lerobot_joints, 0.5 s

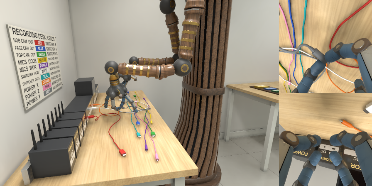R joints -22 -23 18 118 -15 -65 -33, 521 -347 122, 54 -29 -79, 67 72 19, 31, tips 0 -25 179, 25 0 179, 0 25 179, -25 0 179. L joints -27 2 22 95 13 -104 -116, 515 128 70, -13 -22 -97, 55 80 -25, 7, tips 0 12 162, 115 0 177, 0 -15 163, -116 0 177. Torso joints 599. Base. Camera 535 1170 436, -14 -96 -25, -99 15 -3
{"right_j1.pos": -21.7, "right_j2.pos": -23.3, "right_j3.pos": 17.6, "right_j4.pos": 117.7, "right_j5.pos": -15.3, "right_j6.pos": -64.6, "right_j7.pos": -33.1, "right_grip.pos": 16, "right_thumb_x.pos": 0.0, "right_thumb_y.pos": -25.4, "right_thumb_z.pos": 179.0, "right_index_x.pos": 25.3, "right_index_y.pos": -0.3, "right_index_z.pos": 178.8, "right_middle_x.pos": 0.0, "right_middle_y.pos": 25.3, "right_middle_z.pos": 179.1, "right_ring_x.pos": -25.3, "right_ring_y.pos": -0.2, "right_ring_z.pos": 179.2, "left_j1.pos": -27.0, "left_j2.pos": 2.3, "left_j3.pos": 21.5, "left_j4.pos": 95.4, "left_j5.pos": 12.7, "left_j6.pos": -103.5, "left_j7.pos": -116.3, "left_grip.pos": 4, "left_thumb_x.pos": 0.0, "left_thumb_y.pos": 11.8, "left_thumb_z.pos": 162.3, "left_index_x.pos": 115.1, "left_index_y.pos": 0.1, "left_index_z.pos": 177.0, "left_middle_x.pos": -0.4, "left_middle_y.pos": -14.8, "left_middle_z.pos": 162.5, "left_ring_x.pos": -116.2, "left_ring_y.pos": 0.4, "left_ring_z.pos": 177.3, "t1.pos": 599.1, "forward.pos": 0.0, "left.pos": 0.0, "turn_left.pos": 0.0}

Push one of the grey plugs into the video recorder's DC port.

{"right_j1.pos": -25.4, "right_j2.pos": -25.9, "right_j3.pos": 12.4, "right_j4.pos": 115.6, "right_j5.pos": -36.0, "right_j6.pos": -54.0, "right_j7.pos": -30.7, "right_grip.pos": 16, "right_thumb_x.pos": 0.0, "right_thumb_y.pos": -25.4, "right_thumb_z.pos": 179.0, "right_index_x.pos": 25.6, "right_index_y.pos": -0.3, "right_index_z.pos": 178.9, "right_middle_x.pos": 0.0, "right_middle_y.pos": 25.2, "right_middle_z.pos": 179.2, "right_ring_x.pos": -25.6, "right_ring_y.pos": -0.2, "right_ring_z.pos": 179.4, "left_j1.pos": -22.0, "left_j2.pos": 5.5, "left_j3.pos": 27.1, "left_j4.pos": 89.6, "left_j5.pos": 28.0, "left_j6.pos": -107.0, "left_j7.pos": -112.5, "left_grip.pos": 0, "left_thumb_x.pos": 0.0, "left_thumb_y.pos": 6.5, "left_thumb_z.pos": 158.3, "left_index_x.pos": 115.9, "left_index_y.pos": 0.1, "left_index_z.pos": 176.9, "left_middle_x.pos": -0.4, "left_middle_y.pos": -5.8, "left_middle_z.pos": 156.3, "left_ring_x.pos": -116.0, "left_ring_y.pos": 0.4, "left_ring_z.pos": 177.4, "t1.pos": 599.1, "forward.pos": -0.1, "left.pos": 0.0, "turn_left.pos": 0.0}
